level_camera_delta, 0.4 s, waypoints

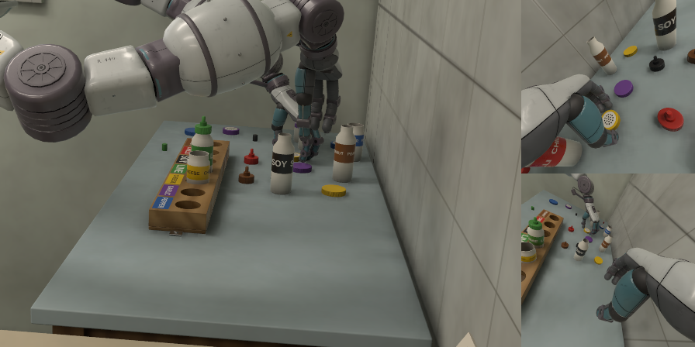R 121 336 1434, 0 100 0, 42 0 91, 64, tips 22 16 154, 34 100 155, 9 100 155. L 119 533 1966, 2 100 -1, -82 2 57, 55, tips 21 -20 153, 34 -96 155, 9 -96 154. Base. Camera 554, 2 29 96, 100 -7 0

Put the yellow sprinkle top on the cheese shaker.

R500500500500500500501t500499500i500501500m500500500 L500501500500500500480t501492500i500511500m500509500 B500500500
